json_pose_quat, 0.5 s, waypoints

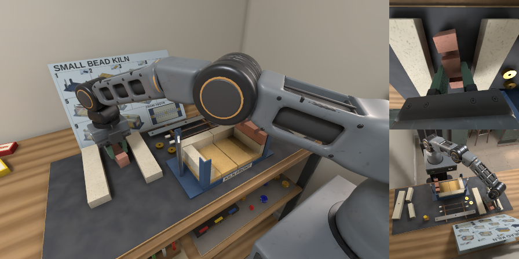R 592 352 47, 0 0 -100, 18 -98 0, 29. Base. Camera 109 361 410, 70 -43 -57, -53 -85 -1
{"arm": {"position": [0.592, 0.352, 0.047], "rotation": [0.001, -0.996, -0.090, -0.002], "gripper": 0.029}, "base": [0.000, 0.000, 0.000]}

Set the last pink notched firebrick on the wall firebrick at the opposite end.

{"arm": {"position": [0.527, 0.293, 0.183], "rotation": [0.000, -0.998, -0.058, -0.001], "gripper": 0.015}}
